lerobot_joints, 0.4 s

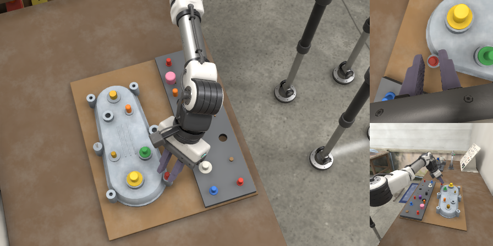R joints 23 90 -85 100 67 -75 -128, 805 290 79, 47 25 -85, 46 -89 -1, 22. Torso joints 569. Base. Camera 885 650 1134, -14 -39 -91, -93 36 -1
{"j1.pos": 22.6, "j2.pos": 90.3, "j3.pos": -84.5, "j4.pos": 99.6, "j5.pos": 66.7, "j6.pos": -74.7, "j7.pos": -127.8, "grip.pos": 20, "t1.pos": 568.8, "forward.pos": 0.0, "left.pos": 0.0, "turn_left.pos": 0.0}

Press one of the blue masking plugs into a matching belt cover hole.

{"j1.pos": 21.9, "j2.pos": 92.3, "j3.pos": -83.7, "j4.pos": 108.5, "j5.pos": 68.6, "j6.pos": -76.4, "j7.pos": -124.2, "grip.pos": 23, "t1.pos": 569.5, "forward.pos": 0.0, "left.pos": 0.0, "turn_left.pos": 0.0}
